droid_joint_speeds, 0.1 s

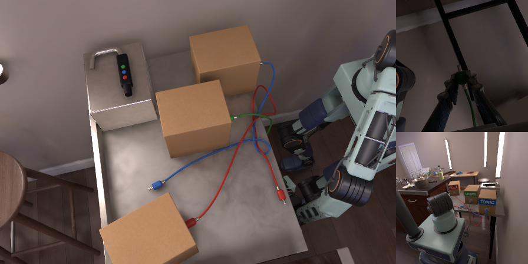R joints -54 117 -8 65 -45 65 4, 326 -19 517, 23 -92 -31, 97 19 13, 19. Torso joints 370. Base. Camera 638 401 1853, -7 -42 -90, -97 25 -4

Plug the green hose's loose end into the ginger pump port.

[-0.17, -0.55, 0.05, 0.87, -0.08, -0.35, 0.14, 1.00, 0.001, 0.000, 0.000, 0.00]
